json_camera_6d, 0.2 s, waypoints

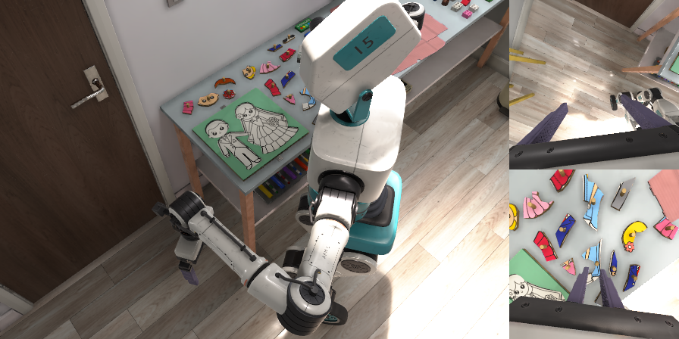R 225 -340 1667, 1 55 84, 99 13 -10, 27. L -133 223 1096, 2 54 84, 28 -81 52, 128. Base. Camera 1304, -2 -54 -84
{"right": {"position": [0.225, -0.340, 1.667], "rotation": [0.162, -0.827, 0.539, 0.987, 0.127, -0.101], "gripper": 0.027}, "left": {"position": [-0.133, 0.223, 1.096], "rotation": [-0.959, -0.225, 0.171, 0.282, -0.808, 0.517], "gripper": 0.128}, "base": [0.000, 0.000, 0.000]}

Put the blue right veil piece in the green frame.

{"right": {"position": [0.232, -0.339, 1.684], "rotation": [0.186, -0.828, 0.529, 0.982, 0.144, -0.120], "gripper": 0.027}, "left": {"position": [-0.134, 0.223, 1.096], "rotation": [-0.959, -0.226, 0.171, 0.282, -0.808, 0.518], "gripper": 0.128}, "base": [0.000, 0.000, -0.001]}
